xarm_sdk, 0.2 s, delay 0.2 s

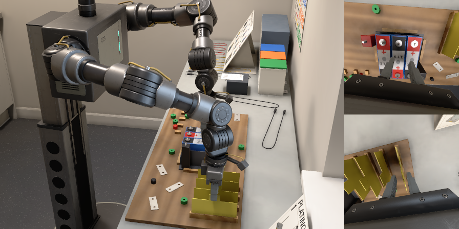R 613 -348 123, 0 0 -100, 10 -100 0, 28. L 508 -12 155, 1 0 -100, -7 -100 0, 39. Base. Camera 798 -1446 1009, -25 84 -48, 96 28 -1
right.set_servo_cartesian([612.5, -348.1, 123.2, 179.9, 0.1, 5.6])
right.set_gripper_position(216)
left.set_servo_cartesian([508.4, -11.8, 155.2, 179.8, -0.6, -4.2])
left.set_gripper_position(299)
base.move(0.0, 0.0, 0.0)

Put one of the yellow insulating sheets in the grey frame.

right.set_servo_cartesian([612.4, -347.3, 117.9, 180.0, 0.1, 5.5])
left.set_servo_cartesian([531.1, 106.8, 169.0, 179.8, -0.5, -28.7])
